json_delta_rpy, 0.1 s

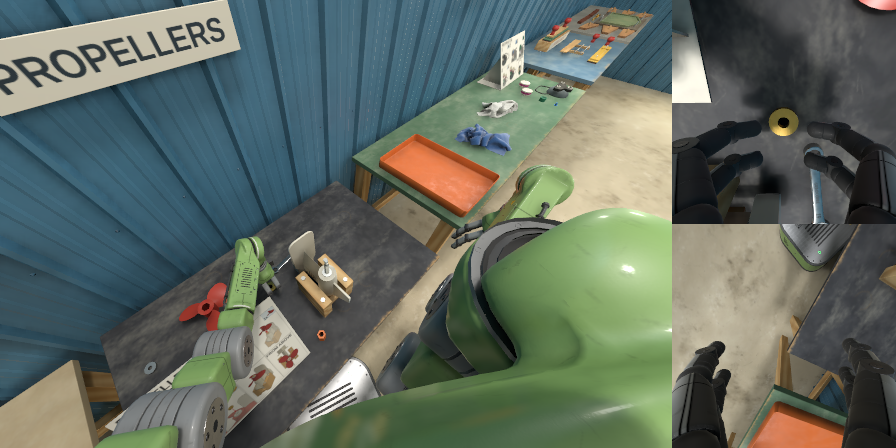R 247 -564 338, 0 0 -100, 67 74 0, 126, tips 18 -74 147, 18 74 147, -18 74 147, -18 -74 147. L 533 72 52, 0 0 -100, 96 29 0, 44, tips 19 30 131, 18 -30 131, -18 -30 131, -18 30 131. Base. Camera 100 -31 931, 54 -24 -81, -40 -92 0

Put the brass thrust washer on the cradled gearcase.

{"left": {"position": {"x": -1.1, "y": 1.2, "z": -4.7}, "rotation": {"roll": 0.0, "pitch": 0.0, "yaw": 2.7}}}
